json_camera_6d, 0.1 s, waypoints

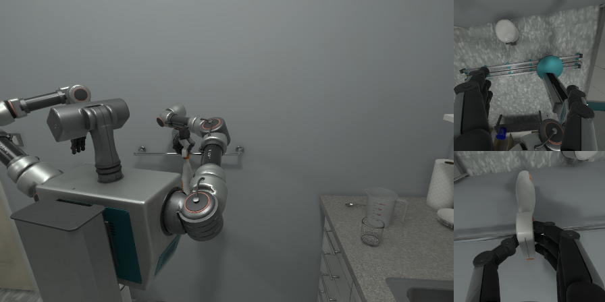R -225 -7 1377, 7 76 64, -99 -3 14, 18, tips 0 -22 144, 23 13 146, 0 13 146, -23 14 147. L -572 -4 1091, 4 95 32, 94 7 -32, 126, tips 0 76 145, 23 -74 147, 0 -74 147, -23 -74 147. Base. Camera 722, -4 -95 -32
{"right": {"position": [-0.225, -0.007, 1.377], "rotation": [-0.121, 0.646, -0.754, -0.990, -0.028, 0.135], "gripper": 0.018, "thumb": [0.000, -0.022, 0.144], "index": [0.023, 0.013, 0.146], "middle": [0.000, 0.013, 0.146], "ring": [-0.023, 0.014, 0.147]}, "left": {"position": [-0.572, -0.004, 1.091], "rotation": [0.327, -0.316, 0.891, 0.944, 0.065, -0.323], "gripper": 0.126, "thumb": [0.000, 0.076, 0.145], "index": [0.023, -0.074, 0.147], "middle": [0.000, -0.074, 0.147], "ring": [-0.023, -0.074, 0.147]}, "base": [0.000, 0.000, 0.000]}

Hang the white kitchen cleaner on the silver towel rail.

{"right": {"position": [-0.226, -0.004, 1.375], "rotation": [-0.121, 0.639, -0.760, -0.991, -0.029, 0.134], "gripper": 0.005, "thumb": [0.000, -0.023, 0.144], "index": [0.023, 0.014, 0.146], "middle": [0.000, 0.014, 0.146], "ring": [-0.023, 0.015, 0.147]}, "left": {"position": [-0.572, -0.004, 1.089], "rotation": [0.327, -0.317, 0.890, 0.944, 0.066, -0.323], "gripper": 0.126, "thumb": [0.000, 0.076, 0.145], "index": [0.023, -0.074, 0.147], "middle": [0.000, -0.074, 0.147], "ring": [-0.023, -0.074, 0.147]}, "base": [0.000, -0.001, -0.001]}
